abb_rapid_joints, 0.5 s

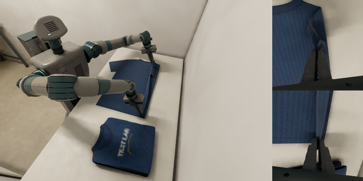R joints 121 0 -126 96 -83 47 -15, 644 92 54, 36 11 -93, 89 27 37, 6. L joints -1 75 29 121 75 -104 -53, 464 586 103, 36 11 -93, 89 27 37, 3. Torso joints 554. Base. Camera 853 -334 839, -33 56 -76, 83 55 4
T_ROB_R: MoveAbsJ [120.5,-0.3,-126.3,95.7,-82.8,46.9,-15.0], vmax, fine, tool0;
T_ROB_R: g_MoveTo 5.8;
T_ROB_L: MoveAbsJ [-1.1,74.8,28.7,120.8,74.7,-104.3,-52.6], vmax, fine, tool0;
T_ROB_L: g_MoveTo 3.3;
Set_torso [553.8];
Set_base [0.0,0.0,0.0];

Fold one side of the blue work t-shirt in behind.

T_ROB_R: MoveAbsJ [120.3,-0.3,-126.4,95.3,-82.8,46.9,-15.3], vmax, fine, tool0;
T_ROB_R: g_MoveTo 7.4;
T_ROB_L: MoveAbsJ [-1.2,74.5,28.8,120.9,74.5,-104.3,-52.6], vmax, fine, tool0;
T_ROB_L: g_MoveTo 1.6;
Set_torso [554.8];
